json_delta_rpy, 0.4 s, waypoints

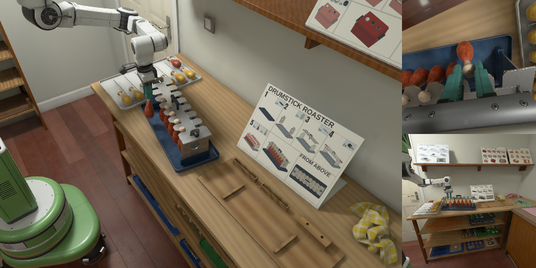R 572 -304 1070, 0 0 -100, 24 97 0, 23. Base. Camera 24 -1334 1905, 46 56 -68, 77 -63 0

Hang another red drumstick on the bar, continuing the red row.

{"arm": {"position": {"x": 21.3, "y": -5.9, "z": 0.6}, "rotation": {"roll": 2.7, "pitch": -0.7, "yaw": 0.0}, "grip": 0.19}, "base": {"forward": 0.1, "left": 0.2, "turn_left": 0.0}}
